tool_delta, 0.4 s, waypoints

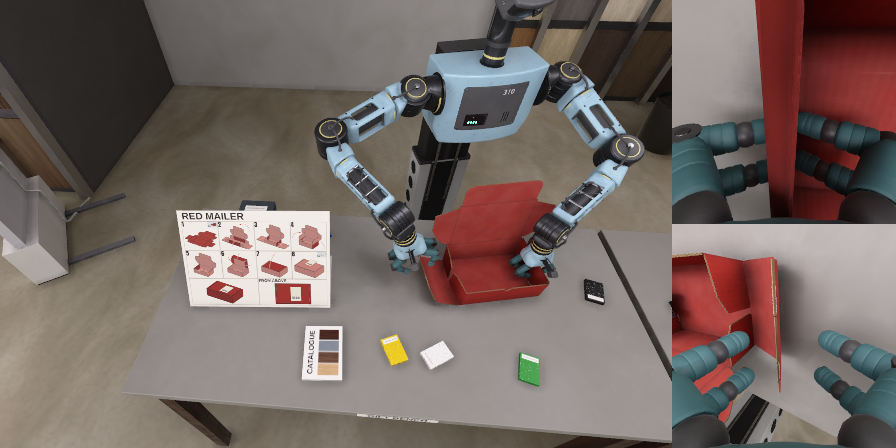R 226 862 599, 39 92 4, -92 39 -10, 53, tips 18 -35 118, 19 35 117, -19 35 118, -19 -35 118. L 600 979 642, 10 99 1, -99 10 -12, 4, tips 19 14 108, 19 -6 101, -19 -6 101, -19 14 109. Base. Camera 986, -1 75 66, 100 1 0

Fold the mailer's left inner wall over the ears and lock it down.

R500540556540500500501i500500500m500500500r500500500 L499500503501500501497t500496499i500510484m500510485r500489495 B500500500
